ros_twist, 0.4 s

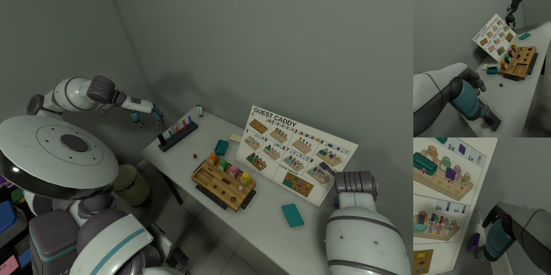R 739 -607 884, 0 0 -100, 87 -50 0, 40, tips 21 16 153, 22 100 155, 9 54 93. L 482 203 1053, 0 -1 -100, -81 58 0, 38, tips 22 -29 153, 33 -87 155, 9 -87 155. Camera 221 -454 1634, 45 50 -74, 63 -76 -13

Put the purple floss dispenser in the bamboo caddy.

right_twist: {linear: {x: 0.002, y: 0.004, z: -0.045}, angular: {x: 0.02, y: -0.01, z: 0.02}}
right_gripper: {position: 0.031}
right_thumb: {thumb_x: 0.001, thumb_y: 0.018, thumb_z: 0.000}
right_index: {index_x: 0.001, index_y: -0.011, index_z: 0.000}
right_middle: {middle_x: 0.000, middle_y: 0.000, middle_z: 0.000}
left_twist: {linear: {x: 0.000, y: 0.000, z: 0.000}, angular: {x: 0.00, y: 0.00, z: 0.00}}
left_gripper: {position: 0.038}
left_thumb: {thumb_x: 0.000, thumb_y: 0.000, thumb_z: 0.000}
left_index: {index_x: 0.000, index_y: 0.000, index_z: 0.000}
left_middle: {middle_x: 0.000, middle_y: 0.000, middle_z: 0.000}
